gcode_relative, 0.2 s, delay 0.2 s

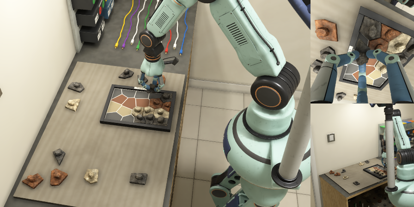R 404 -188 85, -1 -1 -100, 14 99 -1, 20, tips 0 -15 146, 16 10 146, -17 10 146. Base. Camera 222 876 1145, 11 -67 -73, -99 -17 1

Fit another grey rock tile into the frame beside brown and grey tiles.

G91 G1 X-0.4 Y-0.4 Z-4.8 A0.0 B0.0 C0.0 S5.1
